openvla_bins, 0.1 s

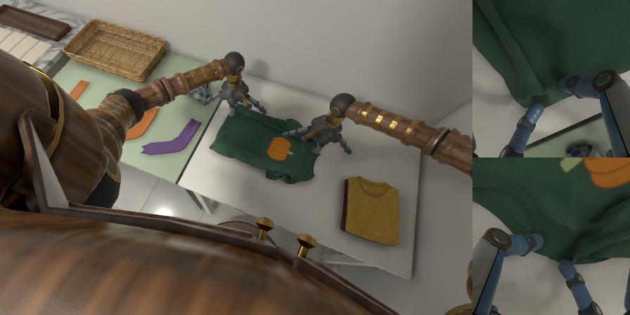R 359 -59 1000, 0 41 91, 31 -87 39, 38, tips 0 -29 179, 144 0 159, 0 29 179, -144 0 160. L -9 -233 1080, 0 41 91, -17 90 -40, 40, tips 0 29 179, 146 0 157, 0 -30 178, -146 0 158. Base. Camera 916, 0 -41 -91

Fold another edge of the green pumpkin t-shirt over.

128 128 129 128 128 127 49 128 128 128 128 128 128 128 128 128 128 128 128 128 128 129 128 128 128 52 128 128 128 128 128 128 128 128 128 128 128 128 128 128 128
